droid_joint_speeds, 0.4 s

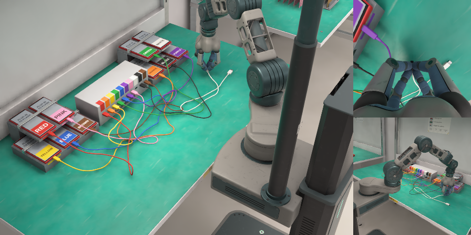R joints 60 -29 40 88 0 52 152, 521 -377 38, 0 0 -100, -100 6 0, 8, tips 0 -12 156, 12 0 156, 0 15 157, -13 0 156. Torso joints 557. Base. Camera -368 1107 1201, 44 -63 -64, -82 -58 0

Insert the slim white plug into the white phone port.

[-0.14, 0.38, -0.40, 0.70, -0.01, -0.29, 0.81, 1.00, 0.000, 0.000, 0.000, 0.000, 0.000, 0.000, 0.000, 0.000, 0.000, 0.000, 0.000, 0.000, -0.001, 0.000, 0.000, 0.000]
